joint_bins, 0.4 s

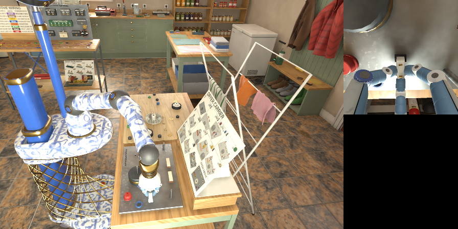R joints 31 65 -51 59 48 77 -43, 430 -474 37, 0 4 -100, 85 -52 -2, 12, tips 0 -14 146, 13 7 146, -12 7 145. Torso joints 527. Base. Camera 410 -1040 837, 14 82 -56, 99 -15 4

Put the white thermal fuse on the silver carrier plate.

128 129 128 127 128 128 128 32 128 118 132 139 136 134 118 134 133 128 128 128 128
